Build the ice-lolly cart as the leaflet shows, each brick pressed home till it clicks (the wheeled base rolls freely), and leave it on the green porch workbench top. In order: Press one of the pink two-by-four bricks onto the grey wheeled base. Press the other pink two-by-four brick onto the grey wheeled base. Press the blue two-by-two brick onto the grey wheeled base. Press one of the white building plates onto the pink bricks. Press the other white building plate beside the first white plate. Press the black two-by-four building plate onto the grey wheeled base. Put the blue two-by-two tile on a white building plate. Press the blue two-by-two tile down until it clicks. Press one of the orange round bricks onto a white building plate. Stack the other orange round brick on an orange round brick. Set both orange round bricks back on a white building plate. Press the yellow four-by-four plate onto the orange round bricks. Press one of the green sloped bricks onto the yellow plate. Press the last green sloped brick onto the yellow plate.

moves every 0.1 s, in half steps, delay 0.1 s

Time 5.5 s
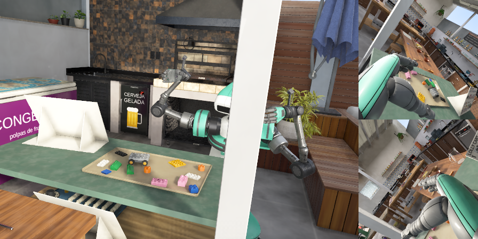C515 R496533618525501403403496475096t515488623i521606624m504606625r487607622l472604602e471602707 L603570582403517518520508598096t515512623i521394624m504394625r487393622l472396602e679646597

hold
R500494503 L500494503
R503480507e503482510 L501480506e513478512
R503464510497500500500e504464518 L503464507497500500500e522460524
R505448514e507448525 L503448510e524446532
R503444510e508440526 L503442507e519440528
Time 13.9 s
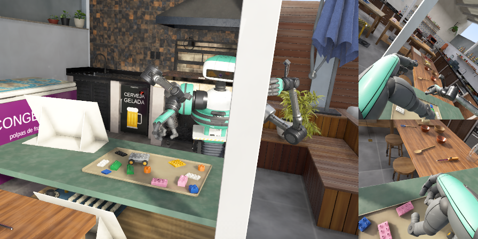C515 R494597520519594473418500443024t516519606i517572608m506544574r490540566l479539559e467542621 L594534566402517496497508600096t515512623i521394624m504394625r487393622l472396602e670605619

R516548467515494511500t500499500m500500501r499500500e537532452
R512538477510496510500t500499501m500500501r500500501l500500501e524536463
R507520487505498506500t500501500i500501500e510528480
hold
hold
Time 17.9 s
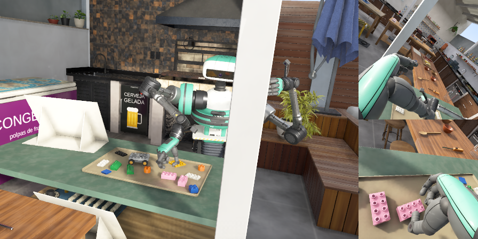C515 R497630529512598484420500440022t516521606i517573608m506544575r490540566l479539560e464554616 L593534566402517496498508600096t515512623i521394624m504394625r487393622l472396602e670605619

R500536500
R499526502500500500500
R499514502
hold
hold
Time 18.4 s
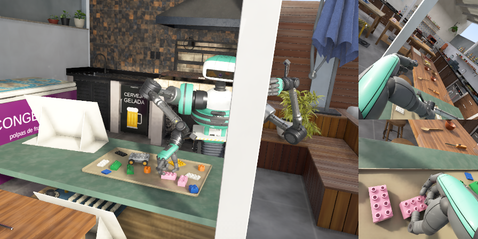C515 R497636528513598483420500440022t516521606i517573607m506544575r490540566l479539560e464556615 L594534566402517496498508600096t515512623i521394624m504394625r487393622l472396602e670605619

Rt501503500i500497500
Rt501505500i500496500
hold
Ri500496501
Rt499497501i500496501
Ri500496501
Rt500499500i500499500
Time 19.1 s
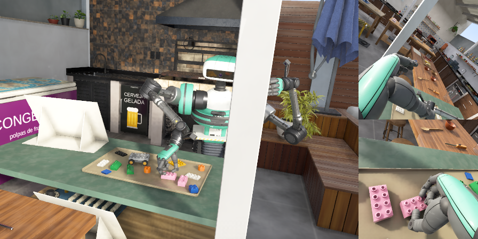C515 R497636528513598483420500440017t517523606i517567608m506544575r490540566l479539560e464556615 L594534566402517496498508600096t515512623i521394624m504394625r487393622l472396602e670605619

Rt500503499i500498499m500500498r500500498l500500499
Rt500504499m500500497r500500497l500500497
Rt500505499i500497499m500500497
Rm500500497r500500497
Rt500503499i501496499m500500497r500500497l501501498
Rm500500497l501501498
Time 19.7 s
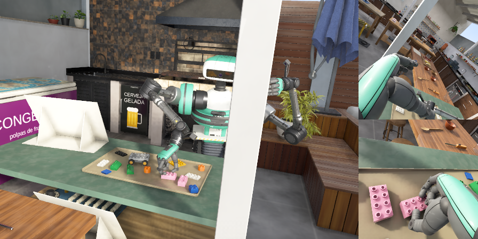C515 R497636529513598483420500440016t517525606i517567607m506544571r490540563l478539557e464556615 L594534566402517496498508600096t515512623i521394624m504394625r487393622l472396602e670605619

hold
Rm500500498r500501499l500501498
hold
R498494499
R497482500
R486468509i500495498r499501499
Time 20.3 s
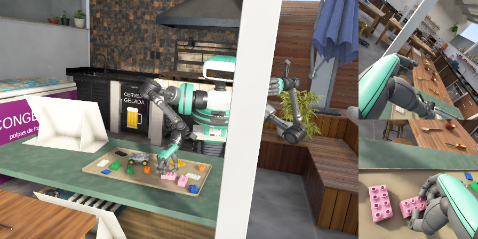C515 R497634529513598484420500440015t517525606i518567608m506544567r491541560l479541554e464555616 L594534566402517496498508600096t515512623i521394624m504394625r487393622l472396602e670605619

R470462525500498500500t500502499i500496498m500501499r499501498l500500499
R448464541500496500500t500501499i500496499
R429470557500494500500
R415476567500492500500l500500501
R407482574500492500500t500502499i501496498
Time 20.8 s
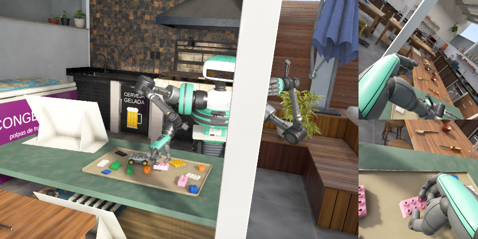C515 R483626540513598484422500437016t517525607i517567608m506545566r490542559l478541553e451554631 L594534566402517496498508600096t515512623i521394624m504394625r487393622l472396602e670605619

R410484573501492498500i501495498m500500499l501500500
R418486569501494498500t499503499m500500498r500501499l501500498
R428488559500494500500t499504498i501494497r500501498
R435490552t499505498m500500498r500501498l500501498
R443494545502496501500i501493497
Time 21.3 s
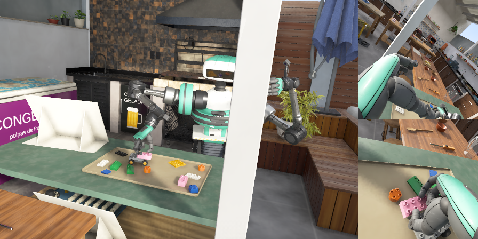C515 R464623556515598484426500433016t517525607i517567608m506545564r490543557l479541552e438566658 L594534566402517496498508600096t515512623i521394624m504394625r487393622l472396602e670605619

R452498539502496501500
R462506529m500500499r500500499
R476514520500498500500t500503498i501495498
R489514509t500501499i500497499m500500501r500500501l500499501
Rm500500502
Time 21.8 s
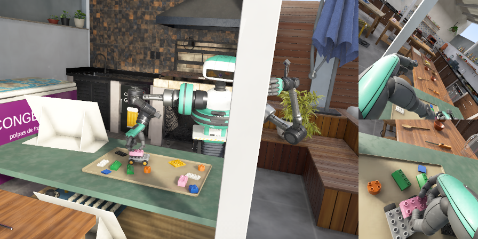C515 R455625563515598485428500431016t517525607i517567608m506545563r490543556l478542551e437577668 L593534566402517496498508600096t515512623i521394624m504394625r487393622l472396602e670605619

Rm500500503r500499502l501499502
R500500500
hold
hold
R497500500500496500500
R496502499500494500500
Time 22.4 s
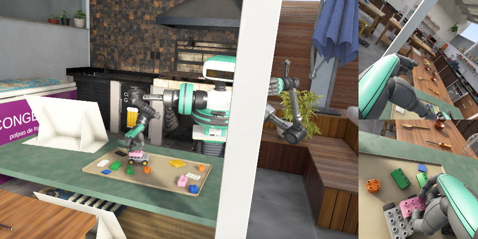C515 R455626563515598485428500431016t517525607i517567608m506545566r490542558l479541553e437577668 L594534566402517496498508600096t515512623i521394624m504394625r487393622l472396602e670605619

R496504499500494500500
R500508500
R502510501
R502510501
Rt500502499i501496499r500500501
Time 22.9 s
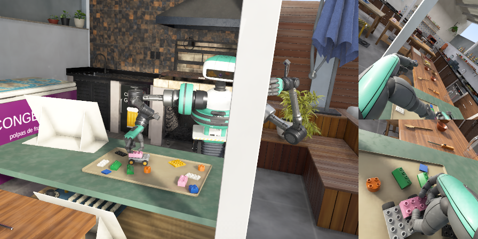C515 R455627563515598485430500429016t517525607i517567608m506545566r490542558l479541553e437578669 L594534566402517496498508600096t515512623i521394624m504394625r487393622l472396602e670605619

Rt500503499r500501500
Ri501495499m500500498r500501499l500501499
Rt500504498i501494498r500501498
Rt500505498i501493498m500500498r500501498l500501498
Rm500500498
R500502500r500500499
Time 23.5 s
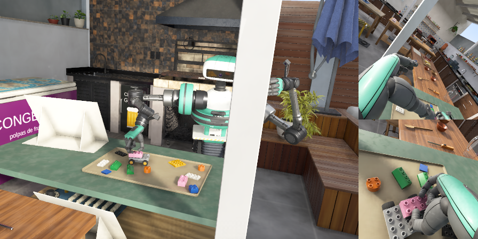C515 R455627563515598485430500429016t517525606i518567607m506545564r490543557l478542552e437578669 L594534566402517496498508600096t515512623i521394624m504394625r487393622l472396602e670605619

R500498500i501494498
R500494500
R500492500t499504498
Rt499502499i500496499
Rt499501499m500500502r500500501l500499501
